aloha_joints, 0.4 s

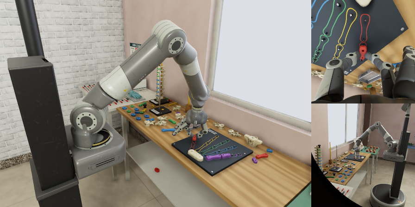R joints 30 43 32 106 -34 37 -121, 630 0 53, 13 14 -98, -60 80 3, 9, tips 0 -19 176, 30 115 165, 0 13 178, -30 115 165. Torso joints 709. Base. Camera -127 -684 644, 53 76 -37, 82 -58 0
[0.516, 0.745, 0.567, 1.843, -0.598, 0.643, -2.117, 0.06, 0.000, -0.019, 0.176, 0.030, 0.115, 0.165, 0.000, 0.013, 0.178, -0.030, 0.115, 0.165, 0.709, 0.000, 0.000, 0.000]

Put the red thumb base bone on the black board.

[0.508, 0.751, 0.553, 1.854, -0.601, 0.609, -2.091, 0.00, 0.000, -0.017, 0.175, 0.030, 0.115, 0.165, 0.000, 0.010, 0.178, -0.030, 0.115, 0.165, 0.709, 0.000, 0.000, 0.000]
